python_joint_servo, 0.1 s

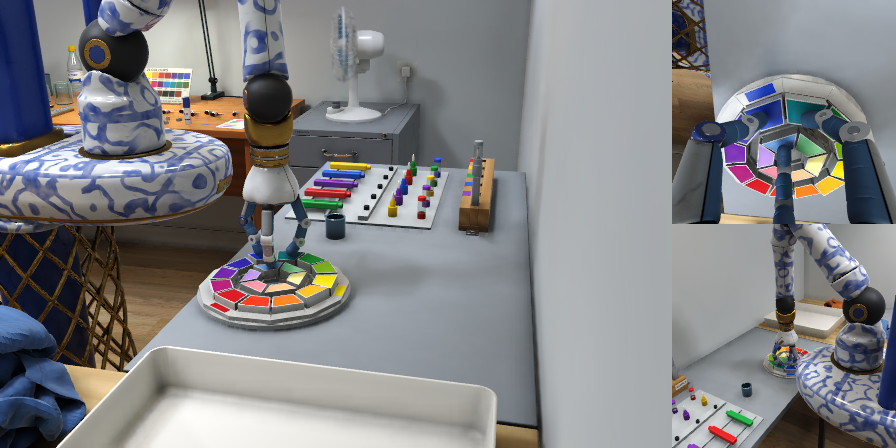R joints -2 36 -17 136 46 14 -38, 357 -76 827, -1 0 -100, 94 -33 -1, 43, tips 0 -29 147, 26 15 147, -25 15 147. Torso joints 574. Base. Camera 716 -1038 1253, -24 91 -35, 97 25 -1
arm.servo_j([-0.029, 0.625, -0.298, 2.379, 0.795, 0.237, -0.658])
arm.gripper.move(0.043)
arm.move_thumb(0.000, -0.029, 0.147)
arm.move_index(0.026, 0.015, 0.147)
arm.move_middle(-0.025, 0.015, 0.147)
torso.move(0.574)
base.move(0.000, 0.000, 0.000)

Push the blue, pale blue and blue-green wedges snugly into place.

arm.servo_j([-0.002, 0.673, -0.269, 2.353, 0.821, 0.229, -0.680])
arm.move_middle(-0.026, 0.015, 0.147)
